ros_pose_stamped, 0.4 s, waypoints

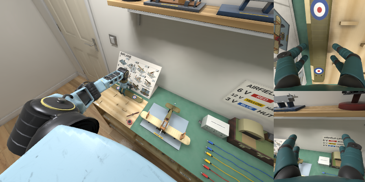R 444 -305 588, 94 18 -29, 17 -98 -5, 112, tips 19 -66 131, 19 66 131, -19 66 131, -19 -66 131. L 509 419 40, -1 0 -100, -100 1 1, 64, tips 19 40 131, 19 -40 131, -19 -40 131, -19 40 131. Base. Head 33 52. Camera 116 41 728, 52 34 -79, 54 -84 0
right_pose: {position: {x: 0.4438, y: -0.3050, z: 0.5883}, orientation: {x: -0.802, y: -0.054, z: -0.590, w: 0.072}}
right_gripper: {position: 0.1117}
right_thumb: {thumb_x: 0.0186, thumb_y: -0.0659, thumb_z: 0.1312}
right_index: {index_x: 0.0186, index_y: 0.0657, index_z: 0.1312}
right_middle: {middle_x: -0.0186, middle_y: 0.0657, middle_z: 0.1312}
right_ring: {ring_x: -0.0186, ring_y: -0.0657, ring_z: 0.1312}
left_pose: {position: {x: 0.5091, y: 0.4189, z: 0.0398}, orientation: {x: 0.703, y: -0.711, z: -0.002, w: 0.001}}
left_gripper: {position: 0.0645}
left_thumb: {thumb_x: 0.0186, thumb_y: 0.0405, thumb_z: 0.1308}
left_index: {index_x: 0.0186, index_y: -0.0402, index_z: 0.1310}
left_middle: {middle_x: -0.0186, middle_y: -0.0400, middle_z: 0.1308}
left_ring: {ring_x: -0.0186, ring_y: 0.0398, ring_z: 0.1307}
base: {forward: 0.0000, left: 0.0000, turn_left: 0.000}
head: {pan: 0.576, tilt: 0.907}

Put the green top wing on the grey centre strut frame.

right_pose: {position: {x: 0.4438, y: -0.3048, z: 0.5884}, orientation: {x: -0.802, y: -0.055, z: -0.591, w: 0.072}}
left_pose: {position: {x: 0.5090, y: 0.4171, z: 0.0198}, orientation: {x: 0.703, y: -0.711, z: 0.001, w: 0.002}}
left_thumb: {thumb_x: 0.0186, thumb_y: 0.0406, thumb_z: 0.1308}
left_index: {index_x: 0.0186, index_y: -0.0404, index_z: 0.1310}
left_middle: {middle_x: -0.0186, middle_y: -0.0403, middle_z: 0.1308}
left_ring: {ring_x: -0.0186, ring_y: 0.0401, ring_z: 0.1308}
